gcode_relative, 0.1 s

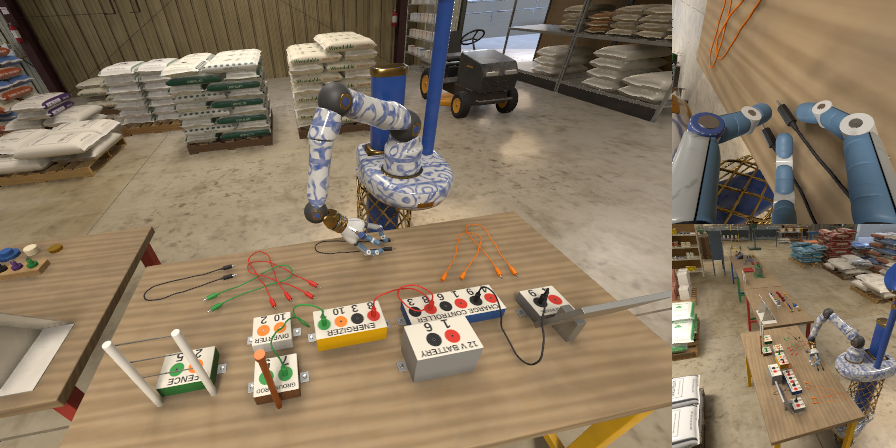R 326 -155 43, 10 80 -59, -8 -58 -81, 28, tips 0 -22 146, 19 11 147, -19 11 146. Base. Camera 1080 -382 714, -80 9 -60, 15 99 -6

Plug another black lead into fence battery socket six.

G91 G1 X-1.5 Y3.1 Z-2.3 A0.0 B-0.2 C-0.5 S27.9
